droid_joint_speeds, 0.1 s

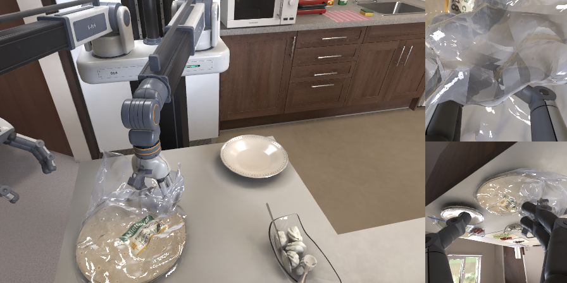R joints 21 95 254 35 -88 -168, 753 -291 1081, 32 49 -81, -85 53 -1, 71, tips 0 -44 145, 12 43 147, -12 43 147. L joints -19 87 273 -2 -83 76, 723 -55 931, 8 1 -100, -55 -84 -5, 0, tips 0 8 142, 12 -7 143, -12 -12 145. Torso joints 703. Camera 1248 -25 1496, -78 17 -60, 21 98 0

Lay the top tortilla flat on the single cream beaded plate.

[-0.01, -0.01, 0.002, 0.00, 0.01, 0.00, 0.44, 0.000, 0.000, 0.000, 0.000, 0.000, 0.000, 0.000, 0.000, 0.000, 0.00, 0.00, 0.000, 0.00, 0.00, 0.00, 0.90, 0.000, 0.000, 0.000, 0.000, 0.000, 0.000, 0.000, 0.000, 0.000, 0.000]
